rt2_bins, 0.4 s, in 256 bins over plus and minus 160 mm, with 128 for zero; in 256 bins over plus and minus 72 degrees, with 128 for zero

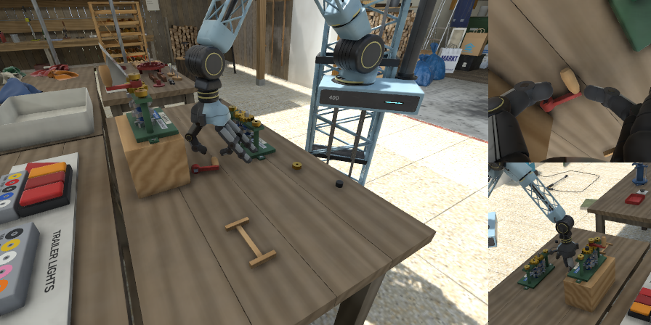R 556 -387 45, 0 0 -100, -11 99 0, 44, tips 0 -36 159, 30 124 157, 0 31 160, -30 120 161. Base. Camera 1179 -36 436, -79 -31 -52, -36 93 -2

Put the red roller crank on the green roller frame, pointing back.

0 129 129 107 128 128 128 181 128 129 127 128 128 127 128 130 129 128 127 129 128 128 128
